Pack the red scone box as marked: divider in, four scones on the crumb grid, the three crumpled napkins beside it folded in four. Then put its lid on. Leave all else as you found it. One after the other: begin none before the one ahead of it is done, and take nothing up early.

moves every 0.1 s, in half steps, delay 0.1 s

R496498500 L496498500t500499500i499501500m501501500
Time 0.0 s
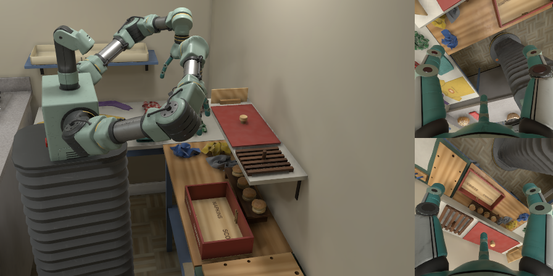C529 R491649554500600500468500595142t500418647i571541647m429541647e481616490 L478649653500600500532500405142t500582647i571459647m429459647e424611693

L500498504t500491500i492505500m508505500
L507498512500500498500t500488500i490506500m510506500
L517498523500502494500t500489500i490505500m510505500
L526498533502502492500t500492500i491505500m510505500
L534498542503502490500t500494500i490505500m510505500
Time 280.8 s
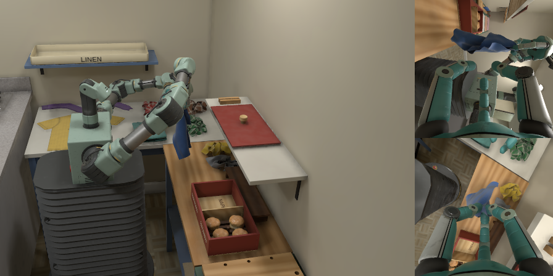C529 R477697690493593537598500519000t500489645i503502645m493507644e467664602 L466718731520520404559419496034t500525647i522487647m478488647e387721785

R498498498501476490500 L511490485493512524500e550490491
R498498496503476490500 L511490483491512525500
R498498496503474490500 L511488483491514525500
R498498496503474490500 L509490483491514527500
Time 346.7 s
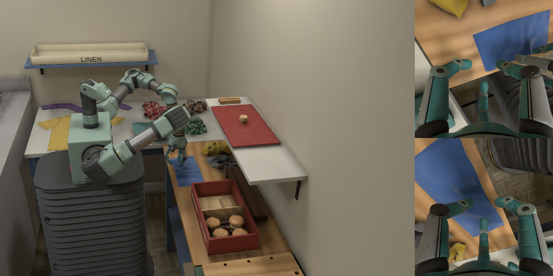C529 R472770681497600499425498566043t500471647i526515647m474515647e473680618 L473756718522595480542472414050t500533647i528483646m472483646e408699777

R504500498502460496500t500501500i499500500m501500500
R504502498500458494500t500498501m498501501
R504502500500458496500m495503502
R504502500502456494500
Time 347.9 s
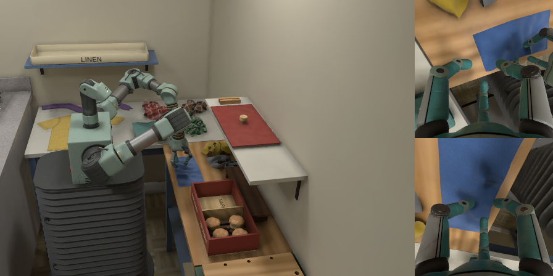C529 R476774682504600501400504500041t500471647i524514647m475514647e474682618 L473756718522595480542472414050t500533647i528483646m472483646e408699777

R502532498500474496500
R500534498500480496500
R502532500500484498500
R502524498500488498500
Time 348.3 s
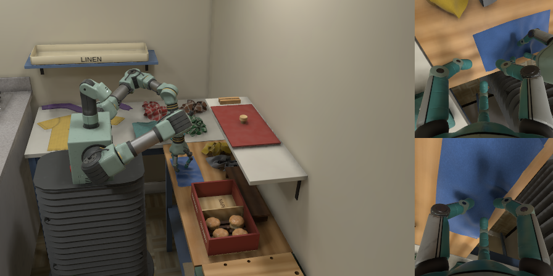C529 R476780682506600501402507483041t500471647i525514647m475514647e476686620 L473756718522595480542472414050t500533647i528483646m472483646e408699777

R502516498500492500500
R498508498
R498506498500498500500i501500500
hold
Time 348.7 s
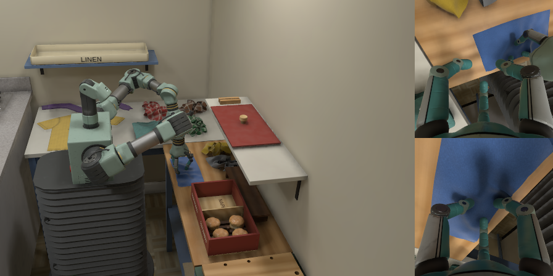C529 R477782682506600501402507479041t500471647i524514646m475514646e476687620 L473756718522595480542472414050t500533647i528483646m472483646e408699777

hold
Rt500505500i498498501m503499501
Ri497498501m504498501
Rt500505500
Rt500505500i496498500m504498500
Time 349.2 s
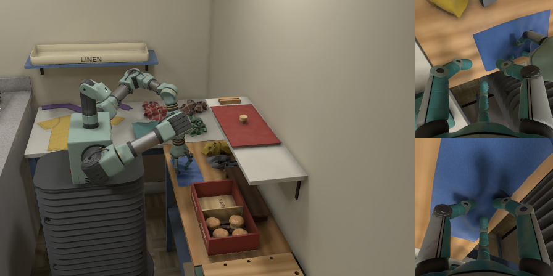C529 R477782682506600501403507479034t500476647i523513646m478512647e476687620 L473756718522595480542472414050t500533647i528483646m472483646e408700777

Rt500505500i496498500m505498500
Rt500505500
Rt500505500i497498501m504498501
Rt500505500i497499501m504498501
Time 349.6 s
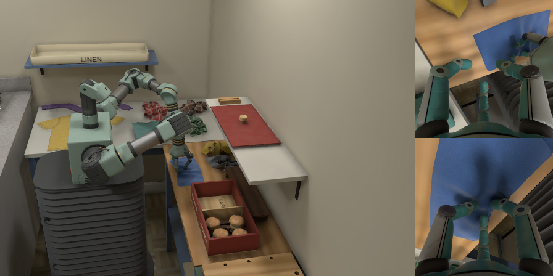C529 R477782682506600501403507479024t500481647i519511646m482510646e476688620 L473756718522595480542472414050t500533647i528483646m472483646e408700777

Rt500505500i497499501
Rt500505500i496498500m505498500
Rt500505500i496498500m505498500
Rt500506500i496498500m505498500
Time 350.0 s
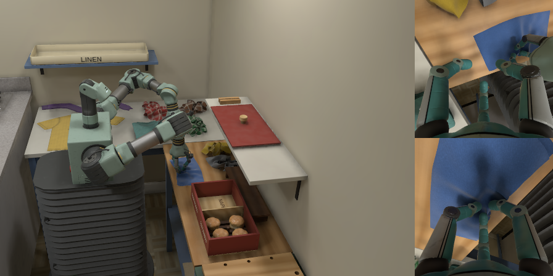C529 R477782682507600501403507479015t500487647i516509646m486507647e476687620 L473756718522595480542472414050t500533647i528483646m472483646e408700777

Rt500506499i496498500m504498500
Rt500506500m504498501
Rt500505500i497499501m504498501
Rt500505500i497499501m504498500
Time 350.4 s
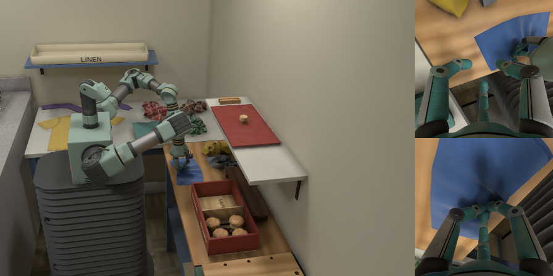C529 R477782682507600502403507479003t500494647i512506646m492504647e476687620 L473756718522595480542472414050t500533647i528483646m472483646e408700777

Rt500506500i496498501m505498500
Rt500505499i499500500m506498499
Rt500503498m506497499
Rm506497499
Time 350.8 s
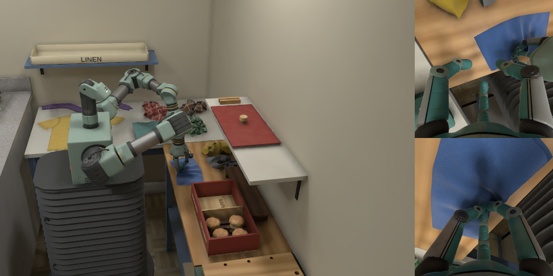C529 R477781682507600502403507479001t500496649i512507648m493504648e476687620 L473756718522595480542472414050t500533647i528483646m472483646e408700777

Rt500510495i490495495m510495494
Rt500517492i484491491m516491489
Rt500521488i479488486m522488483
Rm521488484
Ri480487487
Rm521487485
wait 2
R498504494t500515490i483489489m518489487
R498502494t500499496i495496495m504497494
Rt500479500i509504499m487507498
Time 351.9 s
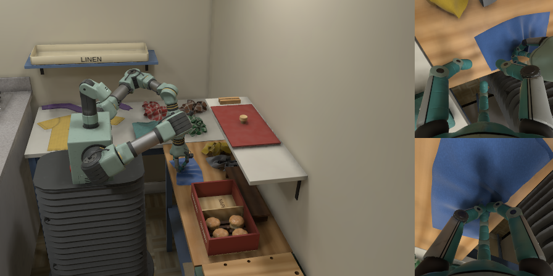C529 R477782683507600502403507479000t500496648i510507646m494504647e476687620 L473756718522595480542472414050t500533647i528483646m472483646e408699777

Rt500480500i515508501m482511500
Rt500477500i517510502m481512501
Rt500483499i515509502m486508502
Rt500491499i512507501m490506501
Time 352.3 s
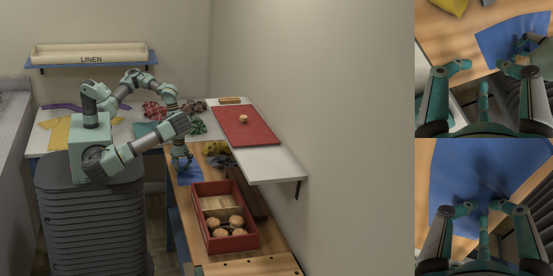C529 R477782682507600501403507479035t500473647i522512645m478513645e476687620 L473756718522595480542472414050t500533647i528483646m472483646e408699777

Rt500499500i509506501
R498500498t500503500m495503501
Rt500503501i505503502
R498496498i504502502
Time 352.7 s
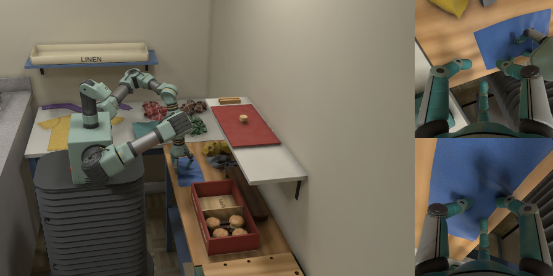C529 R477782682507600501402507479046t500470646i528517646m474516646e476687620 L473756718522595480542472414050t500533647i528483646m472483646e408699777

R498492498i503502502m497502502
R498482498i502501502m498501502
R498470498
R498462498i497498500m503498500
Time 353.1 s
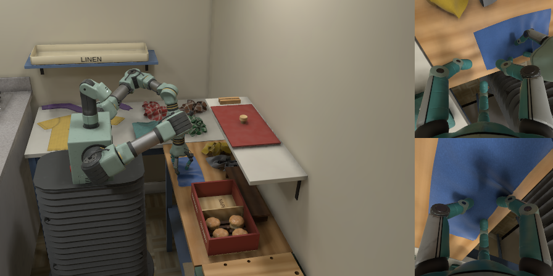C529 R477781682506600501402507479050t500471647i530518647m471517647e476687620 L473756718522595480542472414050t500533647i528483646m472483646e408700777

R498460496i495497499m504498499
R498468496m504498499
R498476498i497498499
hold
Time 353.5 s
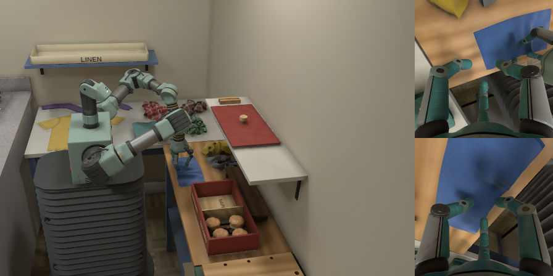C529 R477775682507600501402507479044t500471647i527516647m474515647e475683619 L473756718522595480542472414050t500533647i528483646m472483646e408699777

hold
hold
hold
R502498498t500492500i507504500m493504500
R506498498t500484500i514508500m486508500
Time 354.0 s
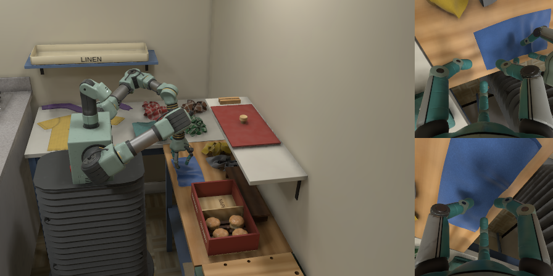C529 R477774682507600501402507479045t500469647i526515647m474515647e475682619 L473756718522595480542472414050t500533647i528483646m472483646e408699777

R510498499500500502500t500480500i517510500m482510500
R514498501
R518500503500500504500
R520502503
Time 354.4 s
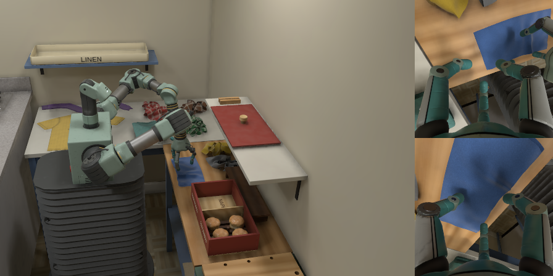C529 R479774683505600501402506479083t500450647i542525647m457525647e475684618 L473756718522595480542472414050t500533647i528483646m472483646e408699777

R520506503498500504500
R518508501498500504500
R518508503498500504500
R518510501500500504500
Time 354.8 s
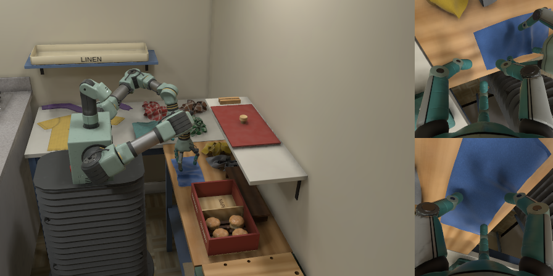C529 R482775683503600500402503479085t500449647i543525647m456525647e476686619 L473756718522595480542472414050t500533647i528483646m472483646e408699777

R516512501
R512516499500500504500
R508516500
R506518500
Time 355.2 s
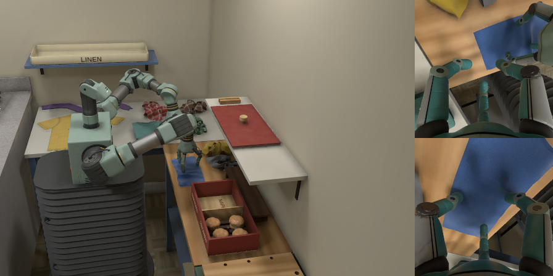C529 R485778684501600500402501479085t500449647i543525647m456525647e477689619 L473756718522595480542472414050t500533647i528483646m472483646e408699777

R502518500
R500516498500500500500
R498512498
R498508498
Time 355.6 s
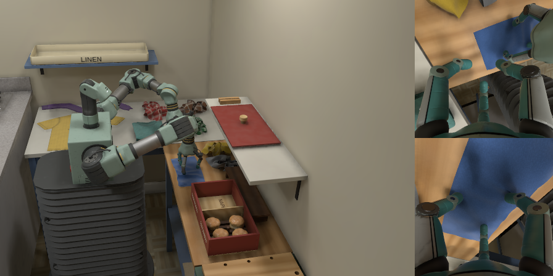C529 R486781684500600500402500479085t500449647i543525647m456525647e478692620 L473756718522595480542472414050t500533647i528483646m472483646e408699777

hold
R500500498
hold
Ri501500500
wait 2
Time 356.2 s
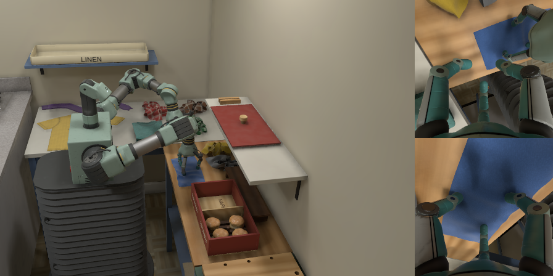C529 R486782684500600500402500479085t500449647i544525647m456526647e478693621 L473756718522595480542472414050t500533647i528483646m472483646e408699777

R500500494500498500500
R499500490500496500500
R501500484500492500500
R503500480500488500500m501499499
R505500476500484498500
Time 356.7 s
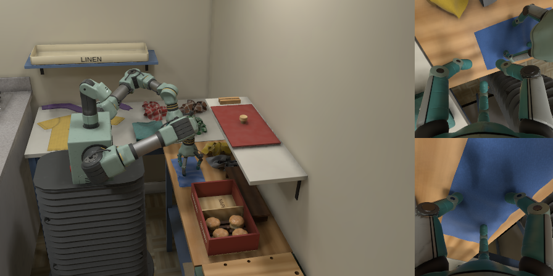C529 R486782683499600500403499475085t500449647i543525646m455525647e479693619 L473756718522595480542472414050t500533647i528483646m472483646e408699777

R505500474500480498500
R504500472500478498500
R504498472500476500500m500501501
R504498472500474500500
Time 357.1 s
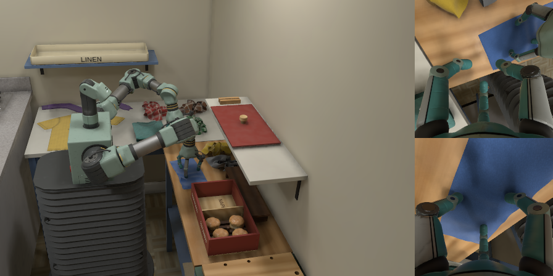C529 R487782679500600500406500465084t500449647i543525646m457524646e480692616 L473756718522595480542472414050t500533647i528483646m472483646e408699777

R504498472500474500500
R505500474500474500500
R503500476500474500500i501500501e503496486
R505500478500474500500
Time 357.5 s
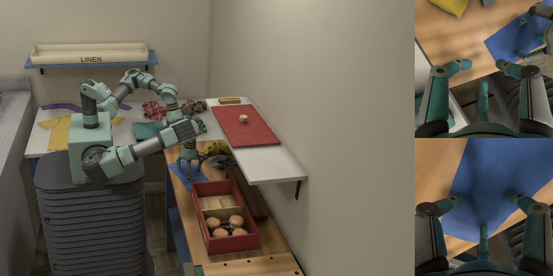C529 R488782675500600500413500451085t500449647i544525646m456525647e481691612 L473756718522595480542472414050t500533647i528483646m472483646e408700777

R503500478500474500500
R503500482500476500500i502500500
R501500484500478500500m501500500
R501500488502482500500
